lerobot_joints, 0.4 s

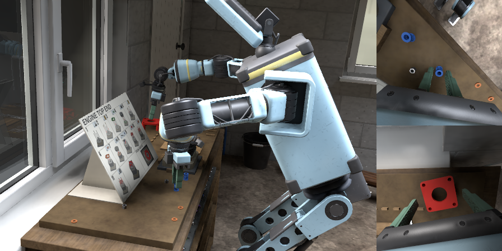R joints 117 48 -102 56 -82 67 -5, 654 -465 98, 18 4 -98, 21 -98 0, 108. L joints 118 47 -113 128 -106 72 -66, 376 191 55, -1 0 -100, -51 86 0, 30. Torso joints 362. Base. Camera 128 1473 665, 16 -94 -29, -98 -19 7
{"right_j1.pos": 117.5, "right_j2.pos": 48.1, "right_j3.pos": -102.5, "right_j4.pos": 55.8, "right_j5.pos": -82.3, "right_j6.pos": 66.6, "right_j7.pos": -5.1, "right_grip.pos": 98, "left_j1.pos": 118.4, "left_j2.pos": 46.8, "left_j3.pos": -113.3, "left_j4.pos": 128.0, "left_j5.pos": -106.4, "left_j6.pos": 71.6, "left_j7.pos": -65.5, "left_grip.pos": 27, "t1.pos": 361.9, "forward.pos": 0.0, "left.pos": 0.0, "turn_left.pos": 0.0}

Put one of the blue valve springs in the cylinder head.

{"right_j1.pos": 117.4, "right_j2.pos": 48.0, "right_j3.pos": -102.5, "right_j4.pos": 55.8, "right_j5.pos": -82.3, "right_j6.pos": 66.6, "right_j7.pos": -5.1, "right_grip.pos": 99, "left_j1.pos": 117.5, "left_j2.pos": 46.5, "left_j3.pos": -113.7, "left_j4.pos": 127.4, "left_j5.pos": -107.5, "left_j6.pos": 71.1, "left_j7.pos": -65.5, "left_grip.pos": 27, "t1.pos": 362.0, "forward.pos": 0.0, "left.pos": 0.0, "turn_left.pos": 0.0}
